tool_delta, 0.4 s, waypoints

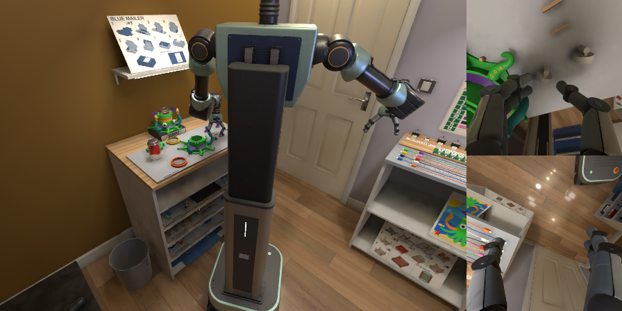R 780 548 1107, 0 100 0, -97 0 25, 126, tips 0 -75 146, 12 74 147, -12 74 147. L -105 714 1360, 0 99 -14, 95 4 29, 38, tips 0 28 145, 12 -27 147, -12 -27 146. Base. Camera 1625, 1 54 84, 100 -1 0

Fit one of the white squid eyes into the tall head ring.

R500500500 L503501517500500500500t500500500i500500499m500501499 B500500500
